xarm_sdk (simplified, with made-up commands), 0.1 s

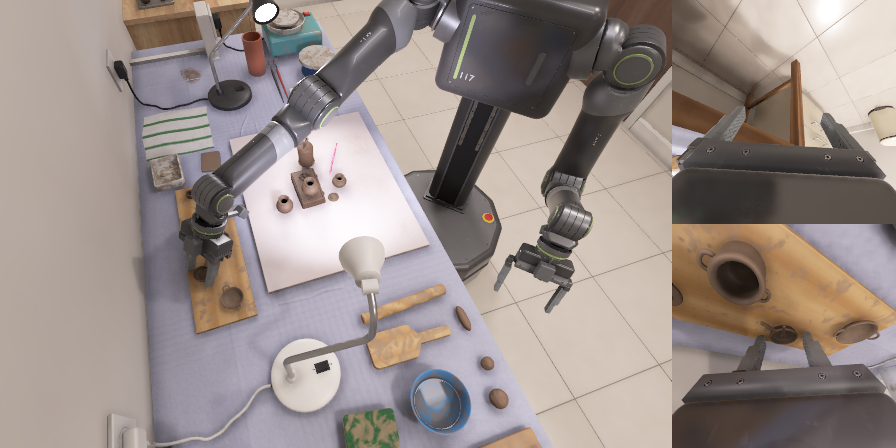R 799 -428 776, 49 -9 -87, 17 98 0, 53. L 483 254 713, 50 0 -87, 0 100 0, 110. Camera 1001 3 1558, -49 -23 -84, -45 89 1
right.set_servo_cartesian([799.1, -428.1, 775.9, -179.8, 29.9, 170.1])
right.set_gripper_position(409)
left.set_servo_cartesian([483.1, 253.8, 713.1, -179.9, 29.9, -179.8])
left.set_gripper_position(850)

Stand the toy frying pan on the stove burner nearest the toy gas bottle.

right.set_servo_cartesian([798.9, -428.3, 775.8, -179.8, 30.0, 170.1])
right.set_gripper_position(386)
left.set_servo_cartesian([482.9, 253.9, 713.2, -179.9, 29.9, -179.8])
